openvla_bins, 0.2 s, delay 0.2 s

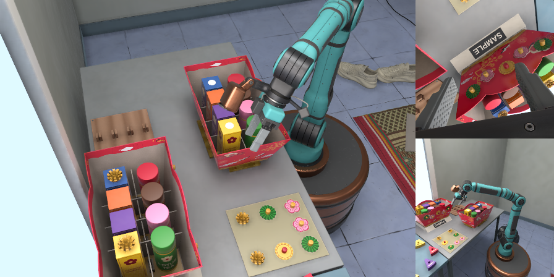R 123 1 1144, -41 79 45, 7 52 -85, 72. Base. Camera 1188, 1 -64 -77

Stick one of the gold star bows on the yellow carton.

128 127 128 128 128 128 166 128 128 128
